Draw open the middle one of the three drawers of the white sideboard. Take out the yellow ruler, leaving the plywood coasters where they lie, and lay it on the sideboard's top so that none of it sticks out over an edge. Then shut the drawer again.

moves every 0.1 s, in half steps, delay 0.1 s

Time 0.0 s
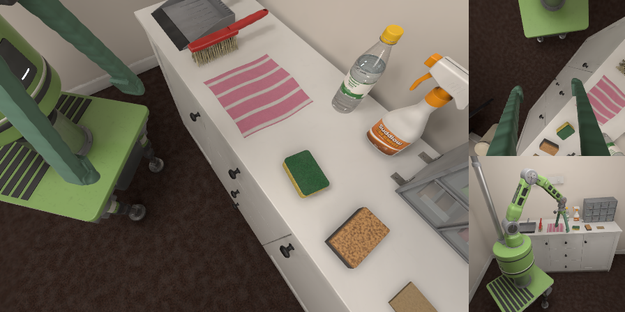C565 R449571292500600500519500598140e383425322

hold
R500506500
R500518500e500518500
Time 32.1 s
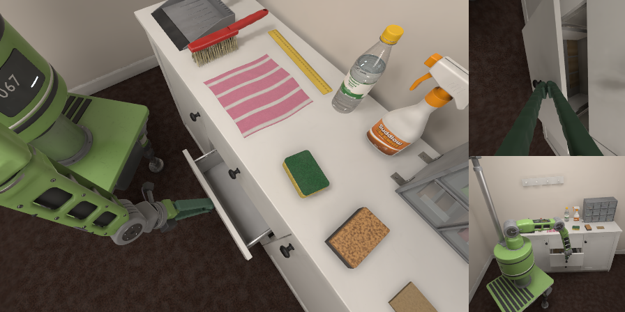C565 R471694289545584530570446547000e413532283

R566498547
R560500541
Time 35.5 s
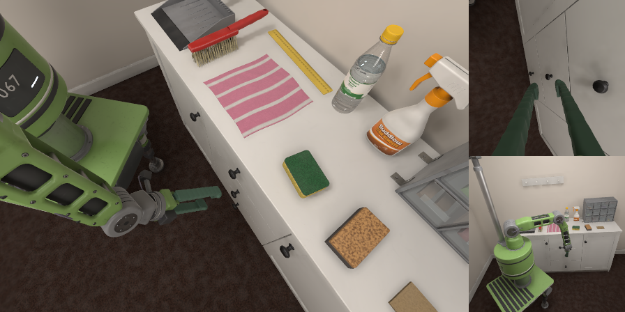C565 R475679292546584530569446547050e415517284

hold
hold
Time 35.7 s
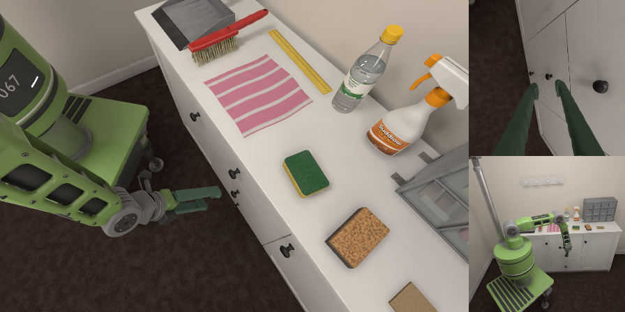C565 R475679292546584530569446547050e415517284

done
